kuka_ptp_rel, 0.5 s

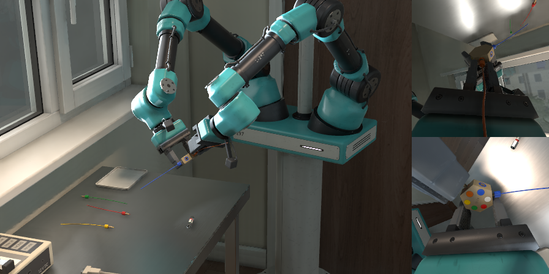R joints -13 53 80 27 47 -67, 686 -9 898, -2 64 -77, 87 -37 -33, 44. L joints -9 49 79 37 52 -131, 692 35 945, 1 -76 -65, 89 -29 35, 15. Camera 2128 1089 1611, -77 -55 -34, -57 82 -2

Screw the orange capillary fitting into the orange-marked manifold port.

R: GRIP(34.5)
L: PTP_REL {A1 0.22, A2 1.38, A3 -3.01, A4 -0.69, A5 1.47, A6 56.62}
